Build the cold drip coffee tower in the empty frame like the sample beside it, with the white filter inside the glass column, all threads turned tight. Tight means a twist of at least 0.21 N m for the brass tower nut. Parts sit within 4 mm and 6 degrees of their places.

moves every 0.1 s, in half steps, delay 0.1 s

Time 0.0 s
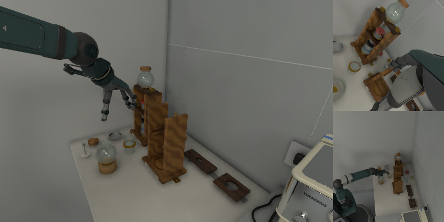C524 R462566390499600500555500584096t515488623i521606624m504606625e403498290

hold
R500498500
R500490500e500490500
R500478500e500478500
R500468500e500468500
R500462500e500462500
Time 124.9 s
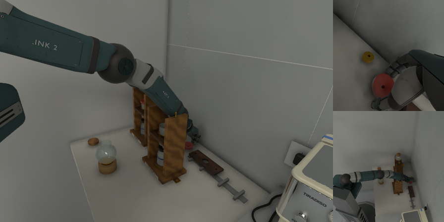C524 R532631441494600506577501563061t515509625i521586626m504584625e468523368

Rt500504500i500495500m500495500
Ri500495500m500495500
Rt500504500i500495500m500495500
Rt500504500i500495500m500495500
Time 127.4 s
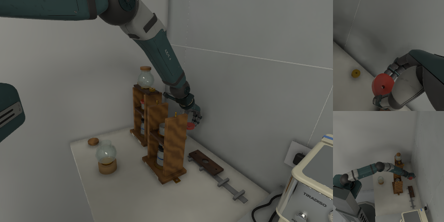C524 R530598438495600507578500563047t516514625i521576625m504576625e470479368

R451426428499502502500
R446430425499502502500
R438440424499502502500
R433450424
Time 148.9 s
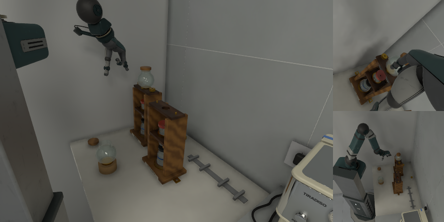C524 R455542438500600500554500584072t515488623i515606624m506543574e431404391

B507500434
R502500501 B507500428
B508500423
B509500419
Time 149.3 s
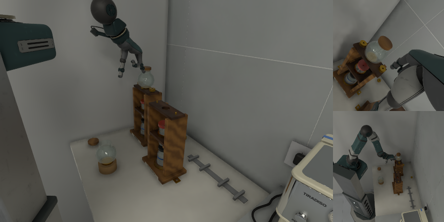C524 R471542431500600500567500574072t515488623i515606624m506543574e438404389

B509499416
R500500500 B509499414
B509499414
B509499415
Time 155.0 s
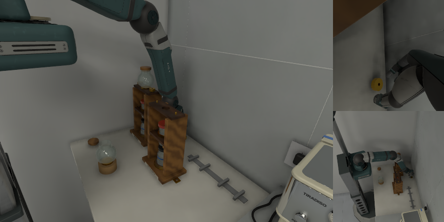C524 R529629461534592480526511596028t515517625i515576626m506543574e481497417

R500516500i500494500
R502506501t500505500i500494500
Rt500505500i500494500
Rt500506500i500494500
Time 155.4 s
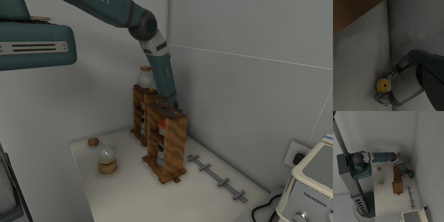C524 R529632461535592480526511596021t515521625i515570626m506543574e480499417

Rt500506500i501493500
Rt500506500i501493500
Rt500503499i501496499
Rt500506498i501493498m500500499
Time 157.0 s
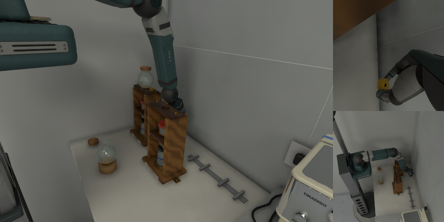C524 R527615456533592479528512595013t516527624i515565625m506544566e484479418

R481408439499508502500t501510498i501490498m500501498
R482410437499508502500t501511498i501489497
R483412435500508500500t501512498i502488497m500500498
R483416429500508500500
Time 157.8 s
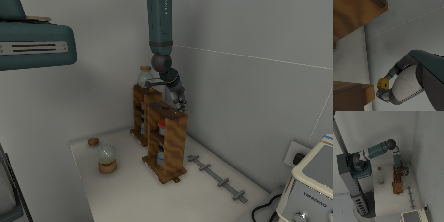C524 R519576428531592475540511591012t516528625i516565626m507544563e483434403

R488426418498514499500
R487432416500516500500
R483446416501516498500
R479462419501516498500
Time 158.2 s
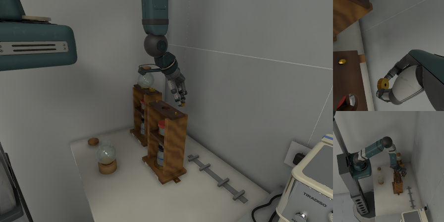C524 R516562412529592472549511587012t516528624i516565626m507544563e479420392

R478484422500516500500
R480502427498514499500
R484510443498512499500
R489510460500508500500
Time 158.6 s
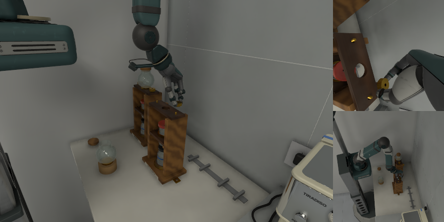C524 R512559398527592470557510582012t516528624i516565626m507544563e479418386

R494506480t501508498i500491497m500501500
R498502490500502500500t501505499i500494498m500500501
Rm500500502
R501500498m500499503
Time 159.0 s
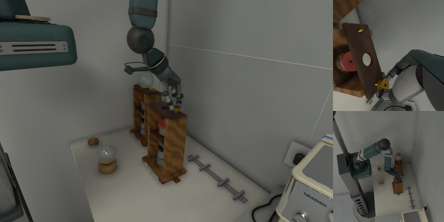C524 R510560393525591469560510579013t516527625i515565625m507545563e481419384

hold
hold
R502502501
R504504502499498497500
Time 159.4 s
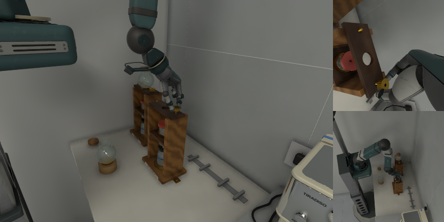C524 R510560393525591469560510579013t516527625i515565625m507544566e481419384

R504506502
R501506503
R499506502
R500504500
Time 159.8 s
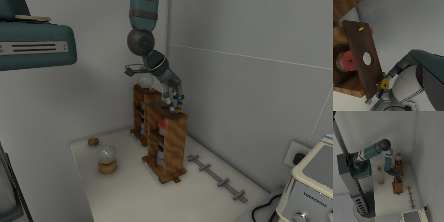C524 R511561393527591469560510580013t516527625i515565625m507544566e482421384

R500504500
R500506500
R500506500
R500504500
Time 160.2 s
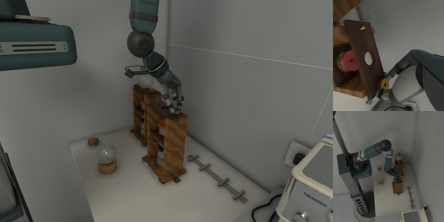C524 R511563393527591469560510580013t516527625i515565625m507544566e483422385

hold
Rt500507499m500500501
Rt500508498i501492498
Rt500509498i501491498m500501499
Rt500507499i501493499
Rt500502500i500498500m500500499
R500500500502502501500t500499500i500501500m500499501
R501500498509512500500t500496500i500503500
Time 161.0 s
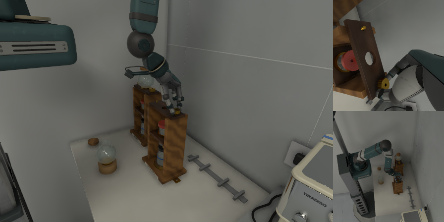C524 R511563393527591469560510580013t516527625i515566626m507544565e483422385

R501500498518522499500t500496500i500504500
R502500496521528503500
R502498496520528504500m500500502
R502498496518528508500m500500505
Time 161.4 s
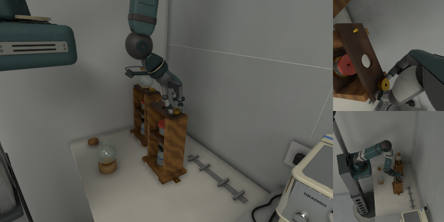C524 R511563393521595476572502570019t516523625i515570626m507543566e484423384

R502498496517528512500m500500506
R503500497517528512500t499500500
R503500497517528512500
R503500497517530510500m499500502
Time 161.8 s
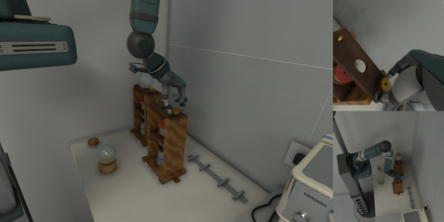C524 R510563393510598485584500554019t515522625i515570626m507543572e484422382

R503498497518530508500
R502498496518528508500m500500502
R500500496516526507500
R492500494511518505500
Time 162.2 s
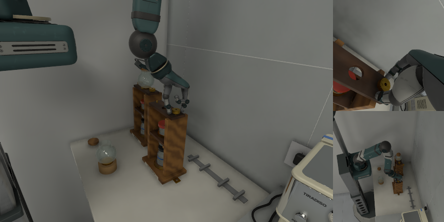C524 R511562393501600497594500535019t515522625i515570626m506543574e485422380

R483500490
R483500475500506500500
R488500462500510500500
R509500469500508500500i501494499
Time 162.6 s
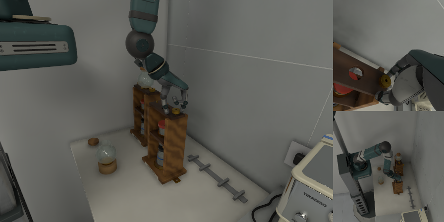C524 R509562391500600500596500529022t515523625i514575626m507543574e485422379

R534500489500504500500i501493498
R547500512500500500500i500498499
R541500527500496500500
R510500531500492500500i500501501
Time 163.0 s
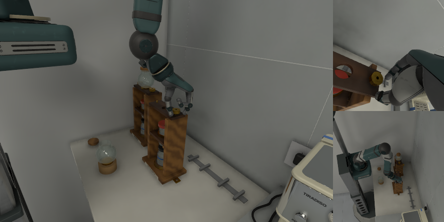C524 R515563389500600500597500525019t515522625i515569625m507543574e486422377

R484500530500490500500t501501499
R486500537500488500500t505504499
R496500544500488500500t507505500
R488500532501490498500t508508500
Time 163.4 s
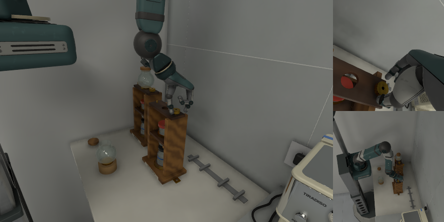C524 R513563395499600500595501532026t511516625i515570626m507543574e484422382

R468500512501494498500t506511499
R455500489500498500500t502506499
R459498473500504500500t499500500
R488500468500508500500t497498500
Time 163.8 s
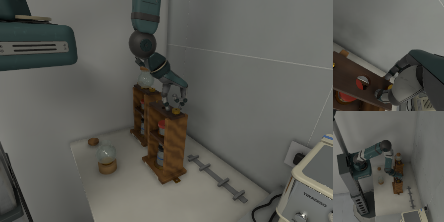C524 R507563396500600500593500536016t518526624i515570626m507543574e484422383

R514502469500510500500
R514502458499514502500
R505500450499514502500t499499500i498495498
R513500462500510500500i499492498
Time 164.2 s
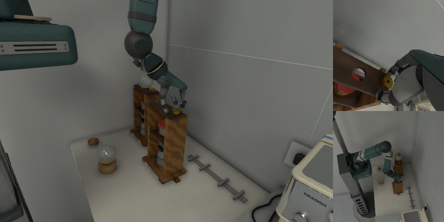C524 R508563390500600500596500528021t515524624i515577626m507543574e485422378

R531500485500506500500i500492498
R529500500i500498500
R515500500i500501501
hold
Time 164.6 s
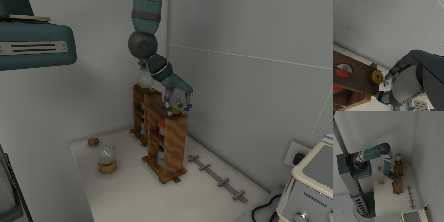C524 R512563387500600500597500524018t515523624i515569625m507543574e486422376

hold
R514500513500498500500
R527500527500494500500
R510500533500492500500
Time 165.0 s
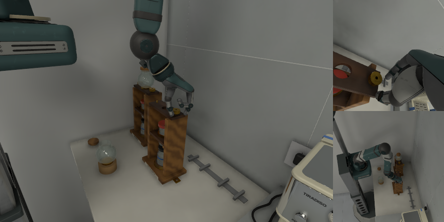C524 R514563388500600500597500525019t515523624i515570626m507543574e486422377

R486500531500490500500
R486500537500488500500t505502500
R495500546501488498500t507504500
R487500534501492498500t508507500
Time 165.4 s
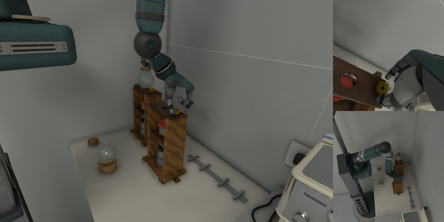C524 R513563395500600499594501533026t511516625i515570626m507543574e484422382

R468500512500494500500t506510500
R456498487500500500500t501505500
R459498473500504500500t498500500
R488500468500508500500
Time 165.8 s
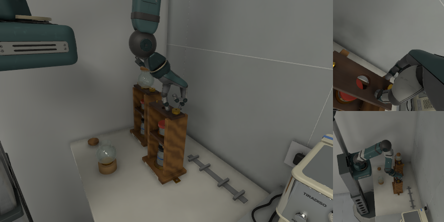C524 R507562396500600500594500535017t518525625i515570626m507543574e484422383

R516502470500510500500
R514502458499514502500i499496499
R503502449499514502500i499494499
R512500464500512500500i500492499
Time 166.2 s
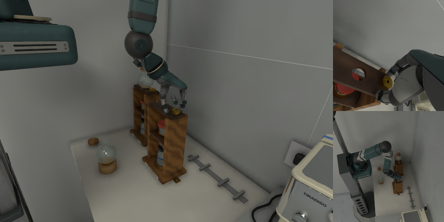C524 R508563391500600500595500530021t515524625i515576626m507543574e485422380

R534500489i501492499
R546500514500500500500i500498500
R539502526499494502500i500501500
R511500529500492500500
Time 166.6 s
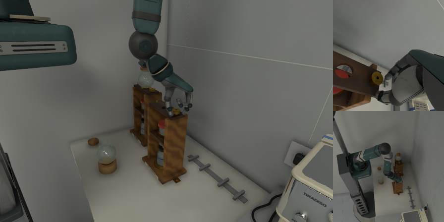C524 R514563389500600500597500525017t515524624i515569625m507543574e486422377

R486498531500490500500
R487500538500490500500
R496500544500488500500t507504500
R486500531501490498500t508508499
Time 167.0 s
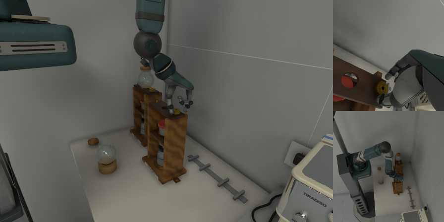C524 R513563395499600500595501533026t511516625i515570625m507543574e484422382

R468500512t506510499
R455500489t502505499
R461498474500504500500t499500500
R488500468500508500500t498498500
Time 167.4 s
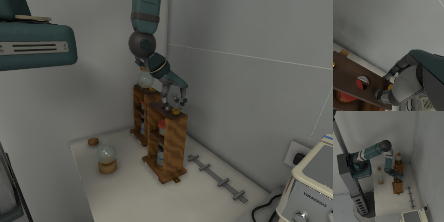C524 R507563396500600500593500536016t518525624i515570625m507543574e484422383

R514502469500512500500t498498500
R514502458499514502500
R505500450499514502500i498494499
R513500462499510502500i499492499
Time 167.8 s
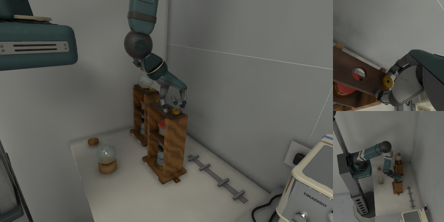C524 R508563390500600500596500528022t516523624i515577626m507543574e486422378

R534500489500506500500i500492499
R546500514500500500500i500498500
R541500527500494500500i500501500
R511500529500492500500
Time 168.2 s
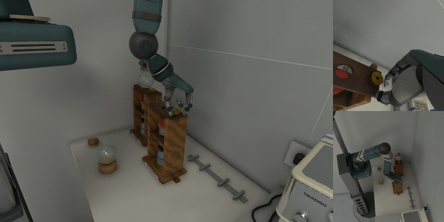C524 R515563389500600500597500526018t516523624i515569625m507543574e486422377

R484500530500490500500t500501500
R487500538501488498500t504504500
R498500545501488498500t505505500
R488500532500492500500t506508500
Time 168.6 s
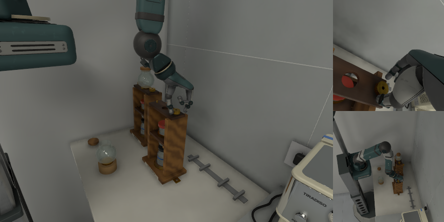C524 R513563395500600500594500533026t511516625i515570625m507543574e484422382

R468500512500494500500t505511499
R455500489500500500500t502506499
R459500473500504500500t499500500
R488500468500508500500
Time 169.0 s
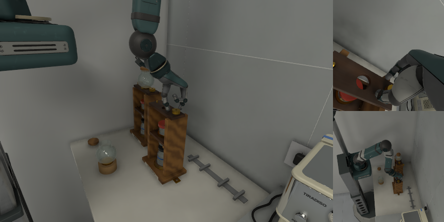C524 R507563396500600500594500535016t517526624i515570625m507543574e484422383

R514500469500510500500
R514502458500514500500t499498500
R503502449500514500500i499494500
R512500464499512502500i500492499
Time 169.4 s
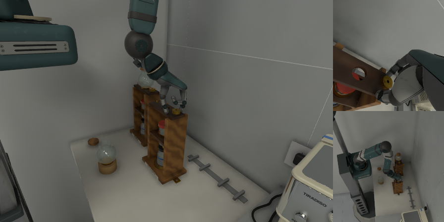C524 R508563390501600500596499528021t515524624i515577626m507543574e486422378

R531500485i501492499
R530500500i500498499
Ri500501500
hold
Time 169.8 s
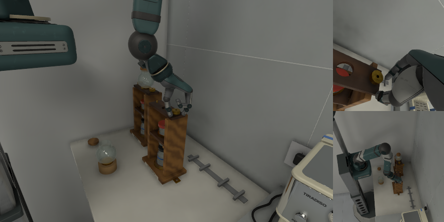C524 R512563387500600500597500525018t515523624i515568625m507543574e486422376

R499498497
hold
hold
R518500514500498500500
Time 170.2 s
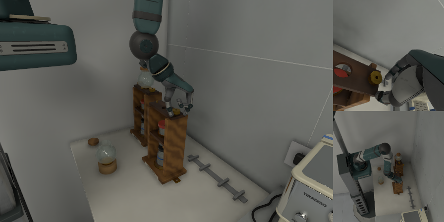C524 R512563387500600500597500525019t515523624i515570625m507543574e486422376

R527500527500494500500
R511500534500492500500
R485500533500490500500
R487500538501490498500t505503500
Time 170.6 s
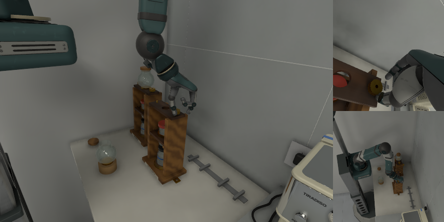C524 R515563391500600500596501528021t511521624i515570625m507543574e485422378

R496500544501490498500t507505500
R487500534500492500500t508508500
R468500512500494500500t506511499
R456500487500498500500t502505500
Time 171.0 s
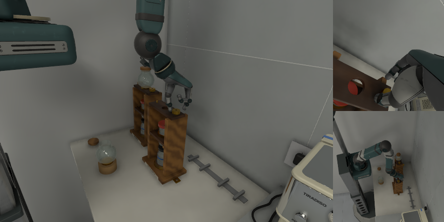C524 R512563398500600500594500535019t516523624i515570625m507543574e484422384

R459500473500504500500t499500500
R488500468500508500500t497498500
R516502470500512500500
R514502458500514500500
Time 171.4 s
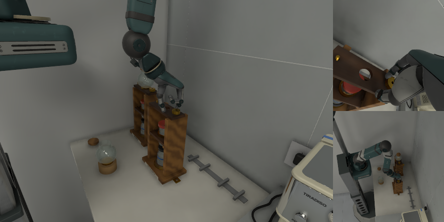C524 R507563394500600500594500533020t516524624i516574626m507543574e485422381

R502502451500514500500i499495500
R512500464499510502500i499493499
R534500489i500492499
R546500514500500500500i500497499
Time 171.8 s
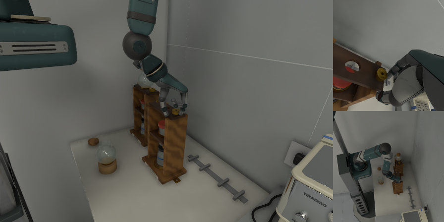C524 R510563387500600500597500525018t515524624i515570625m507543574e486422377

R541500527500496500500i500500501
R511500529500492500500
R487498529500490500500i500501500
R487500538501488498500t505503500
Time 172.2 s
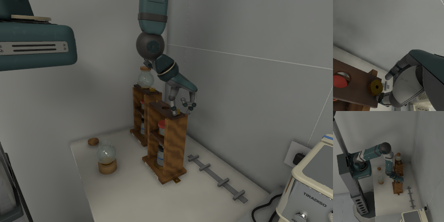C524 R515563391500600500596501529021t510521624i515570626m507543574e485422380

R498500545501488498500t507505500
R487500534500492500500t508508500i500501500
R468500512500494500500t506511499
R456500487500500500500t502506499
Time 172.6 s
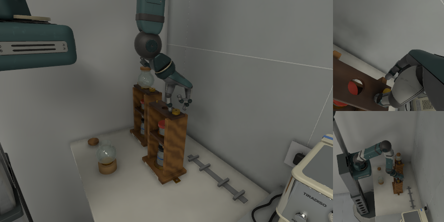C524 R512563398500600500593500536019t517523625i515570625m507543574e484422384

R459500473500504500500t499500500
R488500468500508500500t497498500
R514500469500510500500
R513502460500514500500
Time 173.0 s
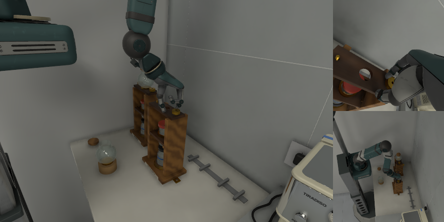C524 R507563394500600500594500533020t516524624i516574626m507543574e485422381

R502500451500514500500i499494499
R512500464499510502500i500492499
R534500487500506500500i500491499
R546500514500500500500i500497500
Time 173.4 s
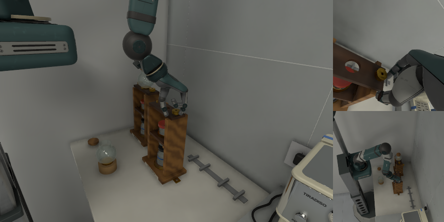C524 R510563387500600500597500525018t515524624i515570625m507543574e486422377

R541500527500496500500i500501500
R511500529500492500500
R487500529500490500500t501501500
R487500538500488500500
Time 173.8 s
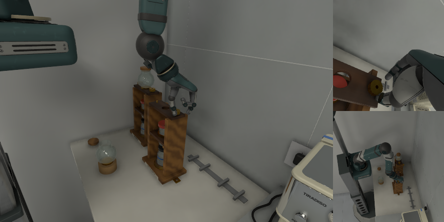C524 R515563391500600500596500529021t511520624i515570625m507543574e485422380

R498500545500488500500t507505500
R487500534501492498500t507508500
R468500512501494498500t505511499
R456500487500500500500t501505499
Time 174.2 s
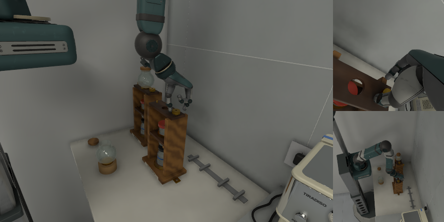C524 R512563398500600500594500535019t517522625i515570625m507543574e484422384

R459498473500504500500t499500500
R488500468500508500500t498498500
R514502469500510500500
R513502460499514502500
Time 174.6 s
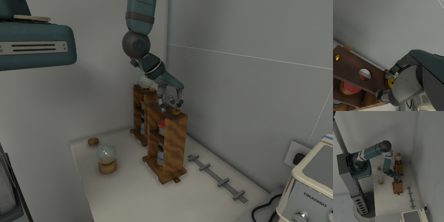C524 R506563394501600500594499534019t516524624i516573625m507543574e485422382

R503500449499514502500i498495500
R513500462500512500500i499492499
R534500487i500492499
R546500514500500500500i500498500
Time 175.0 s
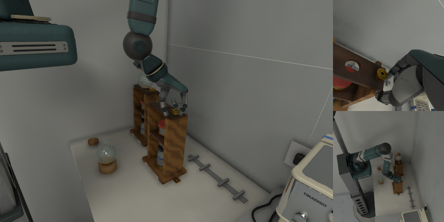C524 R510563387500600501597499525018t516524624i515570625m507543574e486423377

R541500527499494502500i500501500
R511500529500492500500
R484498530500490500500
R487500538500488500500
